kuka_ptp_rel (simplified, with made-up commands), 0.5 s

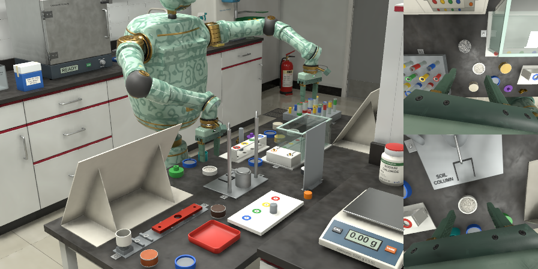R joints 85 41 -109 111 94 -82 99, 405 -177 80, 0 -1 -100, -1 -100 1, 73. L joints 108 65 -119 87 121 -85 31, 483 442 179, -1 -1 -100, -25 -97 1, 65. Torso joints 342. Base. Camera 1498 -1455 794, -62 70 -35, 76 65 -3

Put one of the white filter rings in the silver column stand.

R: PTP_REL {A1 -1.39, A2 -1.46, A3 -0.54, A4 0.31, A5 -2.08, A6 0.45, A7 2.32}
L: PTP_REL {A1 -14.97, A2 -10.79, A3 1.86, A4 -22.25, A5 1.66, A6 12.02, A7 -17.05}
